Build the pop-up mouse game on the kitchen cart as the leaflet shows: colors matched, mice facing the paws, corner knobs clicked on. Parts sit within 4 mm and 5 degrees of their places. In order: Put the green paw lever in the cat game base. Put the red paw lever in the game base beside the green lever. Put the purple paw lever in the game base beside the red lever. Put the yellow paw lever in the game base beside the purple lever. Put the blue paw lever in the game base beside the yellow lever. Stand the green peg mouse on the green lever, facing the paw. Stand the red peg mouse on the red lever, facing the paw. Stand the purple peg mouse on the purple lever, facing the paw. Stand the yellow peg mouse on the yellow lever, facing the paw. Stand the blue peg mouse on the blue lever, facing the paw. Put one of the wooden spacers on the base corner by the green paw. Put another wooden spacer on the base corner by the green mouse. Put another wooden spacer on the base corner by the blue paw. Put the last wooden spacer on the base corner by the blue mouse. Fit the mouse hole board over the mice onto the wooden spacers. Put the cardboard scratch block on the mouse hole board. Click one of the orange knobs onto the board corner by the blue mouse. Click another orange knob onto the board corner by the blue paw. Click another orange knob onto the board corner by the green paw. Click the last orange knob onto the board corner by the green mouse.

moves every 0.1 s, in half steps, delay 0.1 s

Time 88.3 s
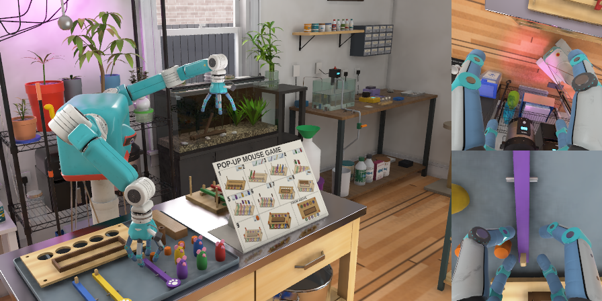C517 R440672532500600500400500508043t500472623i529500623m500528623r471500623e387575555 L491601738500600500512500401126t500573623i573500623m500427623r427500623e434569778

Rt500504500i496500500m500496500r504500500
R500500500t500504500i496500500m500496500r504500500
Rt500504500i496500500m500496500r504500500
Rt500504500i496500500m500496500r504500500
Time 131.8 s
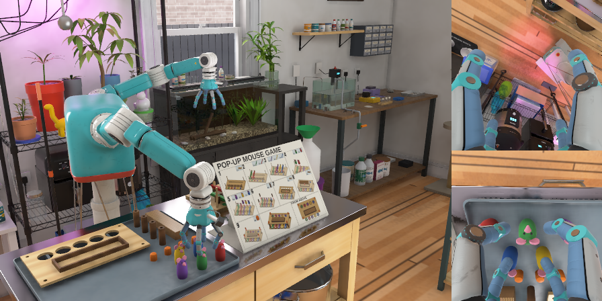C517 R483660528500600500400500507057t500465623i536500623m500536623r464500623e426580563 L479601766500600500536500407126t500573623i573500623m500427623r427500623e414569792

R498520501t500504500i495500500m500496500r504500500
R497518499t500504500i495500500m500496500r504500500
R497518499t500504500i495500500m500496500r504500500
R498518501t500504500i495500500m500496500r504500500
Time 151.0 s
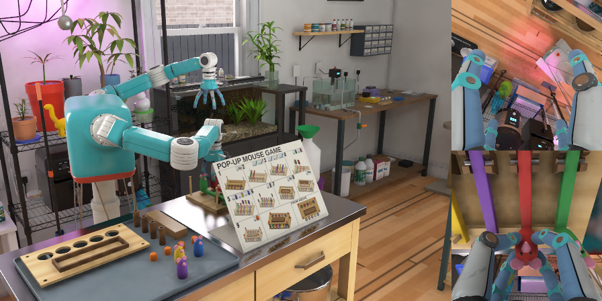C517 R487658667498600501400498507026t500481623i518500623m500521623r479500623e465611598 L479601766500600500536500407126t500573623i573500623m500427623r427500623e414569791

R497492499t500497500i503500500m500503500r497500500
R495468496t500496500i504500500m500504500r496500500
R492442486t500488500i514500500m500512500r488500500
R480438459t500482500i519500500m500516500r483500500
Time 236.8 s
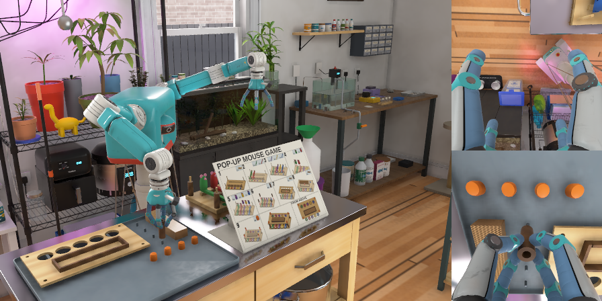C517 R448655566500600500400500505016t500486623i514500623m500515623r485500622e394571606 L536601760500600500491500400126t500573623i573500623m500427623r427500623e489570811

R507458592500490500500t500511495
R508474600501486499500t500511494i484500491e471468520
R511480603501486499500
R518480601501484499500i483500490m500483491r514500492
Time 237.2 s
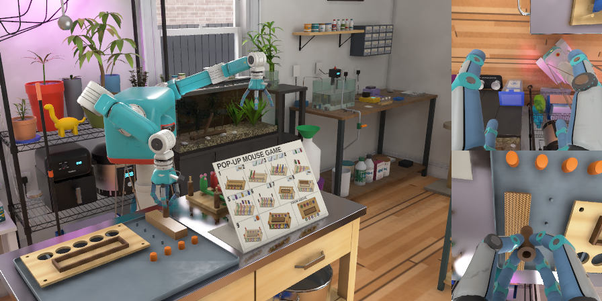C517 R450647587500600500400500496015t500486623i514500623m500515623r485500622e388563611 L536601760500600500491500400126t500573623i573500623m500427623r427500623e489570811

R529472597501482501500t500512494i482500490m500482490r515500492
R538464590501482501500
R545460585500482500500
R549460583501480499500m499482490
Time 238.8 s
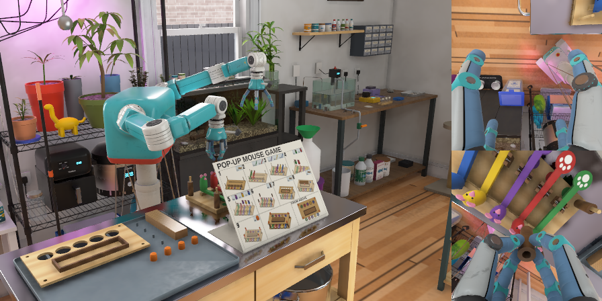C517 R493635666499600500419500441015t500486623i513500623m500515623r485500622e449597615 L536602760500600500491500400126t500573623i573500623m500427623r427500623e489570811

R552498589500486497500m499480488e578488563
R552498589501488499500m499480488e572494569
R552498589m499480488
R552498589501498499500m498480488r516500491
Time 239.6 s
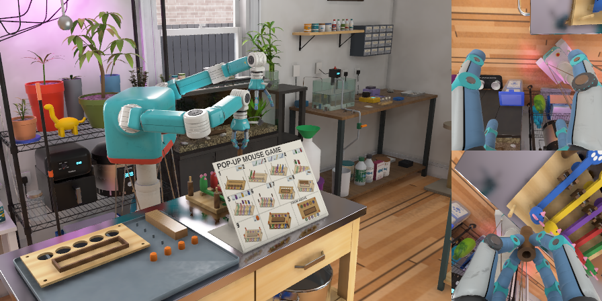C517 R517635704499600500426500433015t500486623i513500623m500515623r485500622e475596648 L536601760500600500491500400126t500573623i573500623m500427623r427500623e489570812

R511508521m498480489
Rm498480489
Rm498480489
Rm498480489
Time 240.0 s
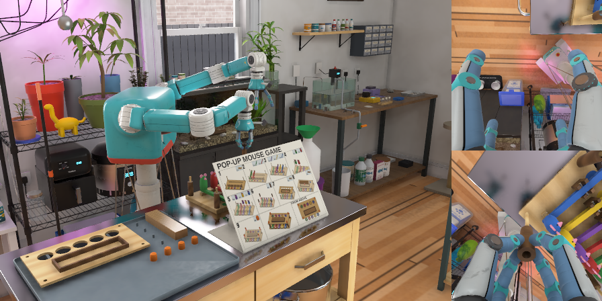C517 R520637708500600500426500433015t500486623i513500623m500515623r485500622e477597651 L536601760500600500491500400126t500573623i573500623m500427623r427500623e489570812

Rm498480489
R500502500499500499500m498480489
R501506499m498480489
R499510499499500499500m498480488
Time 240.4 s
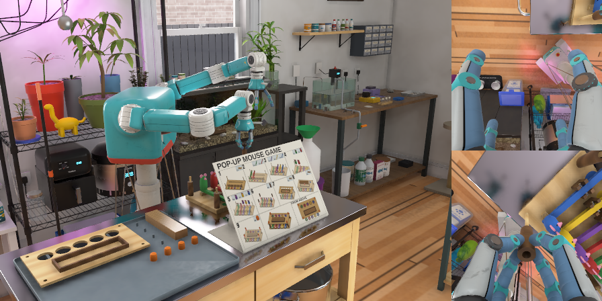C517 R520638708500600500426500433015t500486623i513500623m500515623r485500622e477597651 L536601760500600500491500400126t500573623i573500623m500427623r427500623e489570812

R497514500m498480488
R497512500m498480488
R497508500m498480488
R499506499m497480488
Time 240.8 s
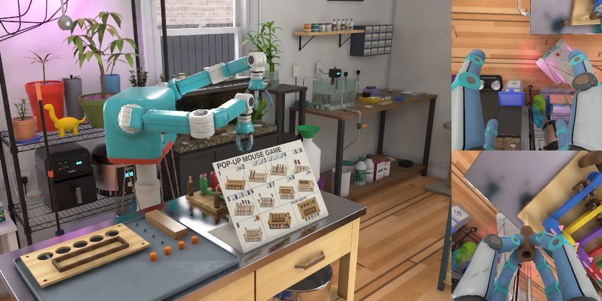C517 R520641707501600499426500433015t500486623i513500623m500515623r485500622e477599651 L536601760500600500491500400126t500573623i573500623m500427623r427500623e489570812

R499506499t499514492m497480488
Rt499514492m497480488
Rt499514492m497480488
Rt499514492m497480488
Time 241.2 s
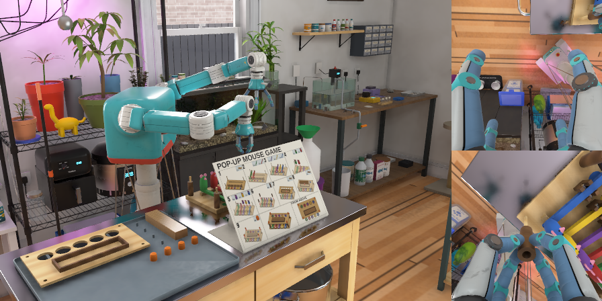C517 R520642707501600499426500433015t500486623i513500623m500515623r485500622e476599651 L536601760500600500491500400126t500573623i573500623m500427623r427500623e489570812

Rt499514492m497480488
R497500500t499514492m497480488
R497514500t499514492m497480488r515501492
R497530500t499514492m497480488
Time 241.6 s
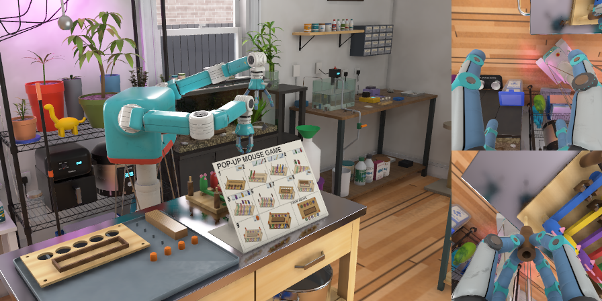C517 R520643707501600499426500433015t500486623i513500623m500515623r485500622e476600651 L536601760500600500491500400126t500573623i573500623m500427623r427500623e489570812

R497542500t499514492m497480488
R497550500t499514492m497480488
R497550500t499514492m497480488
R497544500t499514492m497480488
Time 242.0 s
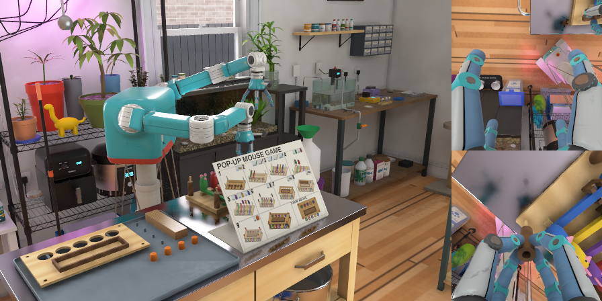C517 R520653707501600499426500433015t500486623i513500623m500515623r485500622e476606650 L536601760500600500491500400126t500573623i573500623m500427623r427500623e489570812

R497534500t499514492m497480488
R497524500t499514492m497480488
R497514500t499514492m497480488
R497506500t499514492m497480488
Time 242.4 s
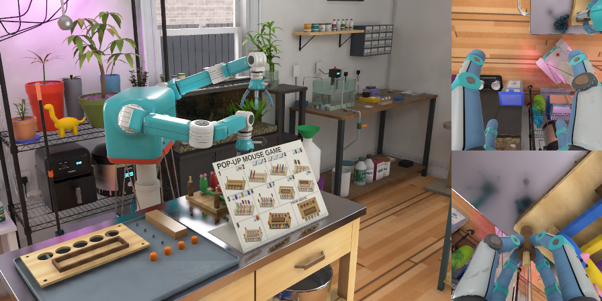C517 R520661707501600499426500433015t500486623i513500623m500515623r485500622e476609651 L536601760500600500491500400126t500573623i573500623m500427623r427500623e489570812

Rt499514492m497480488
Rt499514492m497480488
Rt499514492m497480488
Rt499514492m497480488r515501492
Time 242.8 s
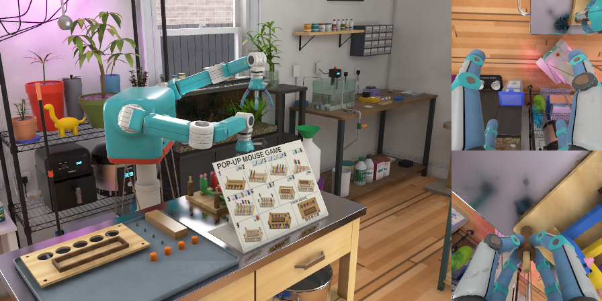C517 R520661707501600499426500433015t500486623i513500623m500515623r485500622e476609651 L536601760500600500491500400126t500573623i573500623m500427623r427500623e489570812

Rt499511495i484500492m498484492r512500495
R499498499t500504498i494500497m499494497r504500498
Rt500499500i501500500m500501500r499500500
Rt500498500i502500500m500502500r498500500
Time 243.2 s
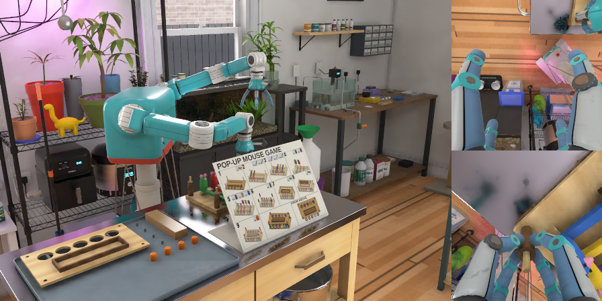C517 R520661707501600499426500433016t500486623i514500623m500515623r484500623e476609651 L536601760500600500491500400126t500573623i573500623m500427623r427500623e489570812

R499492499t500497500i503500500m500503500r497500500
R499468499t500496500i504500500m500504500r496500500
R497438495t500488500i513500500m500512500r488500500
R481428476500502500500t500481500i520500500m500519500r480500500
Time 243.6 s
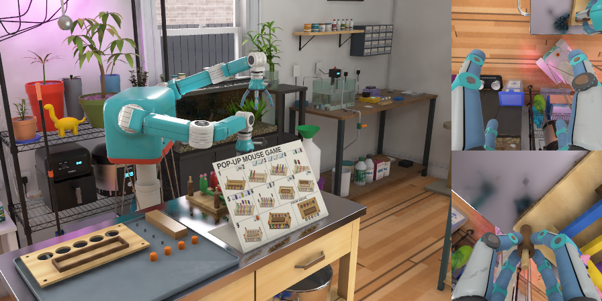C517 R520657707501600499426500433024t500481623i518500624m500519623r480500623e476606650 L536601760500600500491500400126t500573623i573500623m500427623r427500623e489570812

R463432451500504500500t500475499i526500499m500525500r474500500
R447452430500506500500t500474499i528500499m500528500r472500500
R440474417500510500500t500473500i529500500m500529500r471500500
R435490413501512501500t500472500i529500500m500529500r471500500
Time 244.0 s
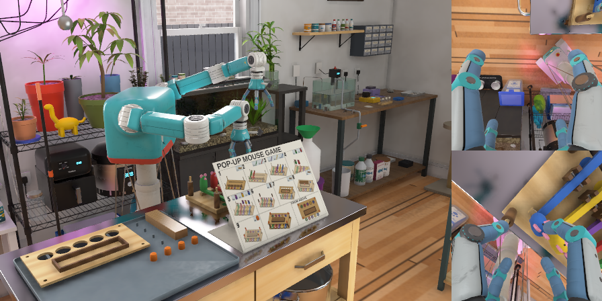C517 R512645695501600499423500436080t500452623i546500623m500546624r452500624e468601634 L536601760500600500491500400126t500573623i573500623m500427623r427500623e489570812

R435496413501512501500t500480500i522500499m500522499
R437498415499514501500t500490500i513500499r489500499
R437498415499514501500t500495499
R438496413500514500500
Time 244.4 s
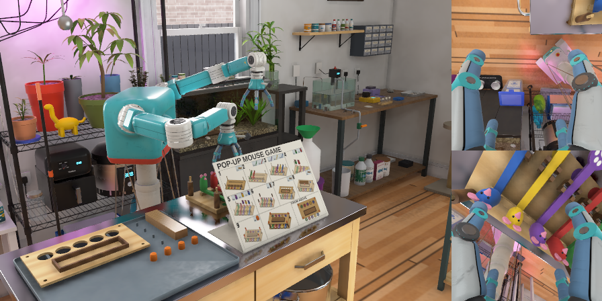C517 R500645678501600499418500443126t500429623i571500623m500571623r428500623e456599621 L536601760500600500491500400126t500573623i573500623m500427623r427500623e489570812

R438496413501516501500t500499500
R435498413500516503500
R435498413499516501500
R437498415500518500500
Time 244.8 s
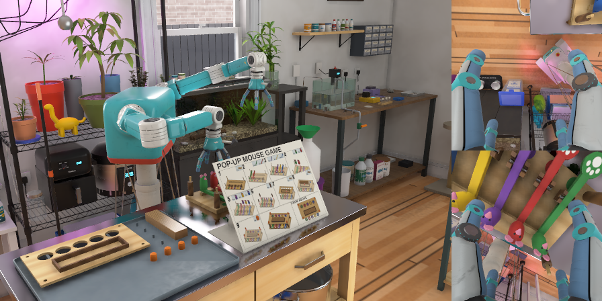C517 R484645656500600499411500454126t500427623i573500623m500573623r428500623e429592605 L536601760500600500491500400126t500573623i573500623m500427623r427500623e489570811

R437496415500518500500
R436496412500518500500
R438498413500518500500
R437498415499518501500
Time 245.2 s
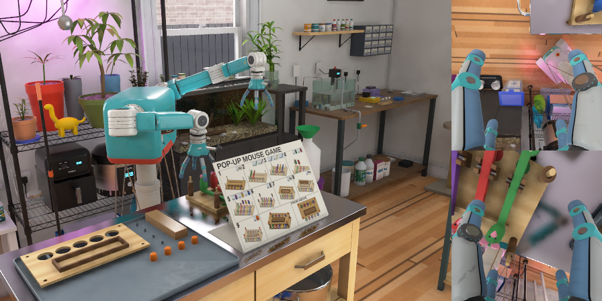C517 R470645637501600500405501467126t500427623i573500623m500573623r428500623e404579603 L536601760500600500491500400126t500573623i573500623m500427623r427500623e489570811

R435500413500518503500
R437502415501518501500
R438506413500518500500e438452531
R438510413500518500500
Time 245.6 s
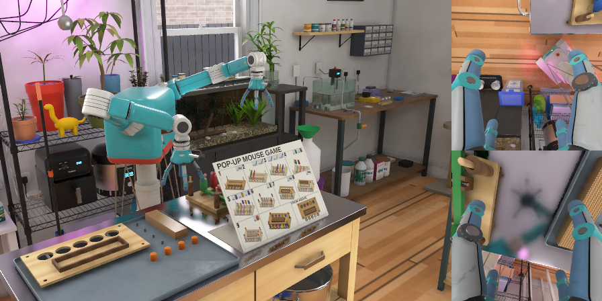C517 R456646618500600500402500481126t500427623i573500623m500573623r428500623e388565610 L536601760500600500491500400126t500573623i573500623m500427623r427500623e489570811

R437512415500516500500
R435514413499516501500
R437514415499514501500
R437514415500514500500
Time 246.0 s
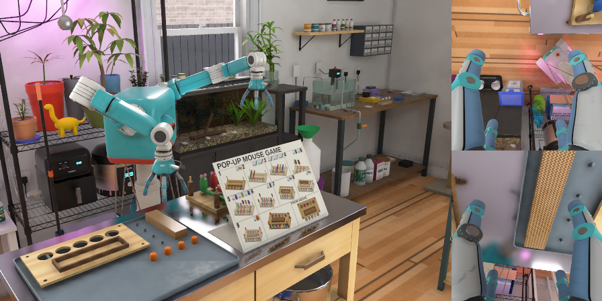C517 R443649599500600500400500493126t500427623i573500623m500573623r428500623e381560615 L536601760500600500491500400126t500573623i573500623m500427623r427500623e489570812

R437514415500514500500
R438514416499512501500
R438516416499510501500e495514493
R438516416500510500500
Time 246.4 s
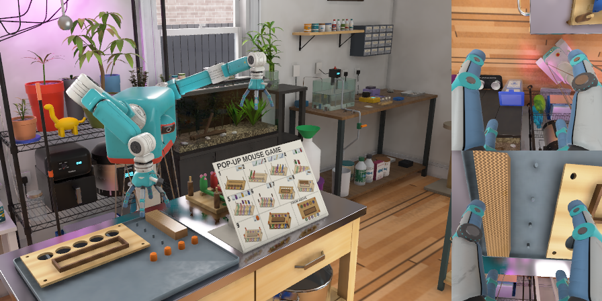C517 R429653580500600500400500503126t500427623i573500623m500573623r428500623e380561615 L536601760500600500491500400126t500573623i573500623m500427623r427500623e489570812

R438514413500508500500
R437514415
R438516416
R438516416
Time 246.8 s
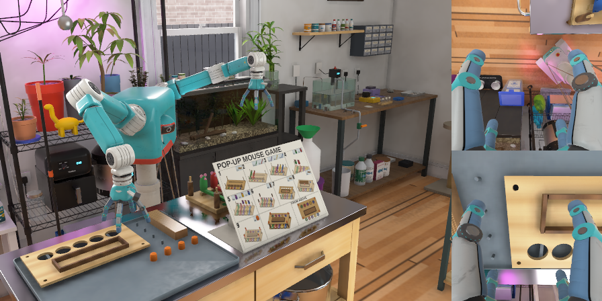C517 R417656564500600501400500508126t500427623i573500623m500573623r428500623e381564612 L536601760500600500491500400126t500573623i573500623m500427623r427500623e489570812

R440518417
R450522432499500501500
R463524451
R478514473
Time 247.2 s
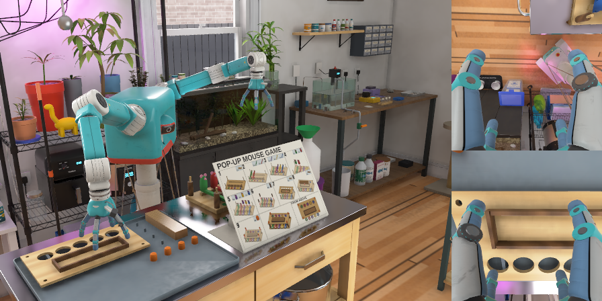C517 R404662545500600501400500508126t500427623i573500623m500573623r428500623e389575606 L536601760500600500491500400126t500573623i573500623m500427623r427500623e489570812

hold
hold
hold
R499504501t500504500i496500500m500495500r504500500
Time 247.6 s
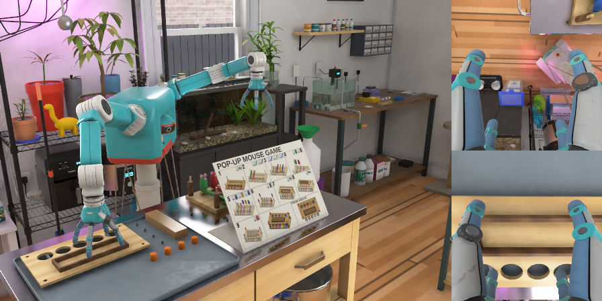C517 R402663543500600500400500508126t500427623i573500623m500573623r428500623e390576605 L536601760500600500491500400126t500573623i573500623m500427623r427500623e489570812

R499510501t500505500i495500500m500494500r505500500
R499514501m500495500
R497514503t500504500i496500500m500495500r504500500
R497512503i496500500m500495500r504500500
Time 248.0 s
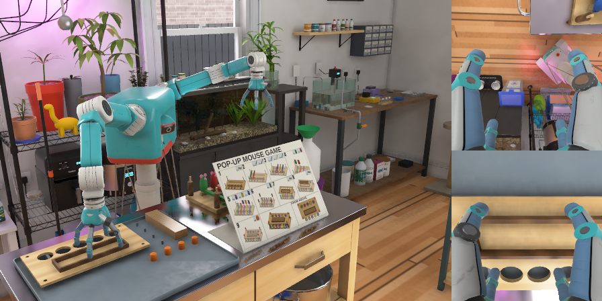C517 R402665543500600500400500508121t500432623i567500623m500566623r433500623e391577605 L536601760500600500491500400126t500573623i573500623m500427623r427500623e489570812

R499512501t500503500i496500500m500495500r504500500
R499514499t500503500i496500500m500495500r504500500
R499512499t500503500i496500500m500495500r504500500
R499506501t500503500i496500500m500495500r504500500
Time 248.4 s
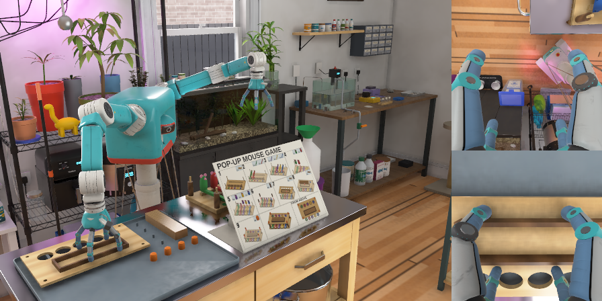C517 R402669543500600500400500508110t500436624i562500624m500560623r438500624e392578604 L536601760500600500491500400126t500573623i573500623m500427623r427500623e489570812

R499500501t500503500i496500500m500495500r504500500
Rt500503500i496500500m500495500r504500500
Rt500503500i496500500m500495500r504500500
Rt500503500i496500500m500499500r504500500
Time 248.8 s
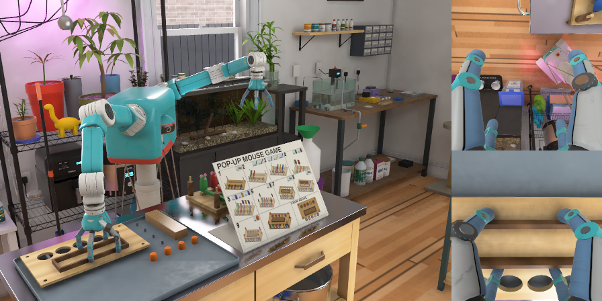C517 R402669543500600500400500508102t500440624i558500623m500555623r442500624e392578604 L536601760500600500491500400126t500573623i573500623m500427623r427500623e489570812

Rt500504500i501500500m500501500r504500500
Rr504500500
Rt500500499i499500500m500498500r501500500
Rt500511500i481500500m500480500r517500500
Rt500523499i464500496m500464495r533500496
Rt500531496i455500490m500455489r544500489
R500496500t500530496
R500490500r542500490
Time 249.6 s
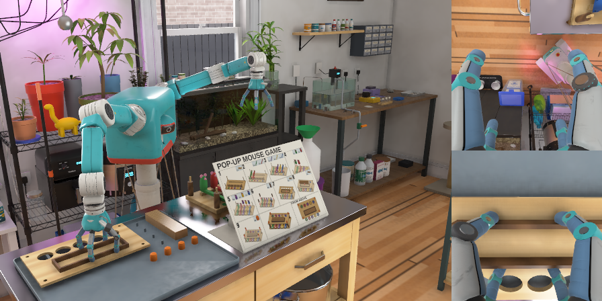C517 R402670543500600500400500508093t500446623i554500623m500552623r448500623e392578604 L536601760500600500491500400126t500573623i573500623m500427623r427500623e489570812

R499482501i457500491
R502460507
R512442516
R531434538
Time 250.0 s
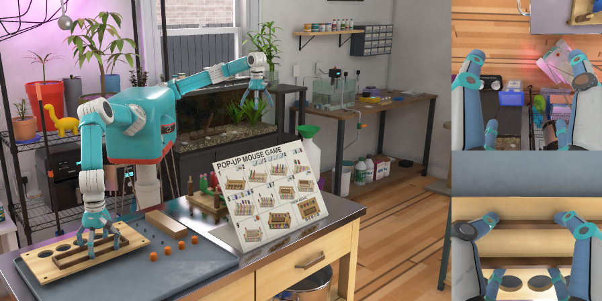C517 R403664544500600500400500508093t500446623i554500623m500552623r448500623e388574606 L536601760500600500491500400126t500573623i573500623m500427623r427500623e489570812

R549438559500500500500
R560450571e461460529
R563462577
R566470577
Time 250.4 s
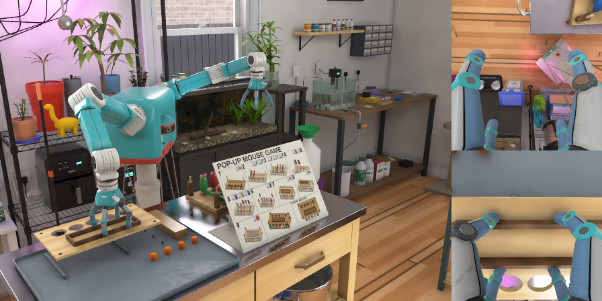C517 R414653558500600500400500508093t500446623i554500623m500552623r448500623e380565612 L536601760500600500491500400126t500573623i573500623m500427623r427500623e489570811

R564472578
R564472578501498499500
R564472578
R564472578
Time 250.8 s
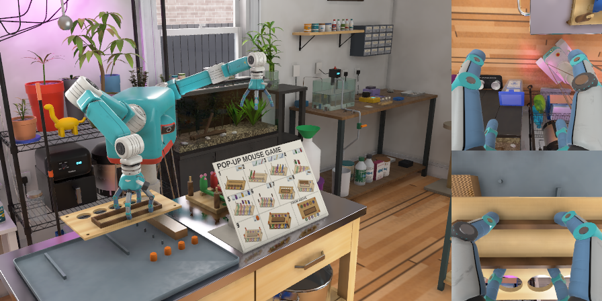C517 R429647575500600500400500507093t500446623i554500623m500552623r448500623e379560615 L536601760500600500491500400126t500573623i573500623m500427623r427500623e489570812

R564472578
R566474580
R566476580
R566482580
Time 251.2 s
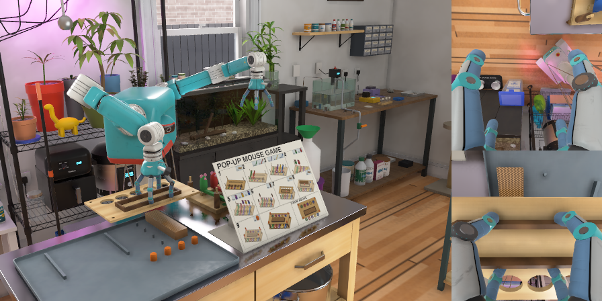C517 R442643590500600500400500507093t500446623i554500623m500552623r449500623e381559615 L536601760500600500491500400126t500573623i573500623m500427623r427500623e489570812

R569490577
R573496575500498500500
R575496575
R574496573
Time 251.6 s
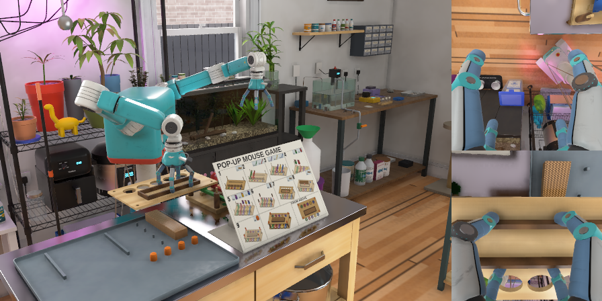C517 R459641609500600499400500506093t500446623i554500623m500552623r449500623e392568608 L536601760500600500491500400126t500573623i573500623m500427623r427500623e489570812

R574496573
R574496573
R575494575e593566486
R575496575
